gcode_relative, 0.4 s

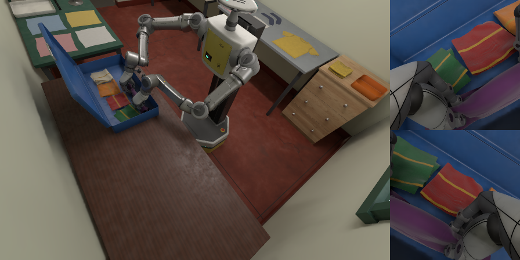R 626 -257 806, -22 13 -97, 97 -4 -23, 10, tips 16 36 135, 26 60 136, 7 64 137, -11 43 68. L 633 -102 808, -23 -12 -97, -97 4 22, 5, tips 16 -37 135, 26 -57 136, 7 -60 136, -11 -44 68. Base. Camera 926 662 1776, -42 -35 -84, -78 61 14

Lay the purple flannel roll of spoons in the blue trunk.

T1 G91 G1 X1.0 Y-0.5 Z0.2 A0.0 B-0.2 C0.0 S8.5
T1 M100 (thumb) 0.1 -1.5 -0.2
T1 M100 (index) -0.5 2.2 -0.6
T1 M100 (middle) 0.1 2.6 -0.9
T1 M100 (ring) 0.0 0.2 1.4
T2 G91 G1 X0.3 Y0.0 Z-0.8 A0.0 B0.0 C0.0 S9.1
T2 M100 (thumb) -0.7 0.9 -1.6
T2 M100 (index) -0.8 -5.5 -2.5
T2 M100 (middle) 0.2 -4.4 -0.6
T2 M100 (ring) 0.0 0.8 1.8
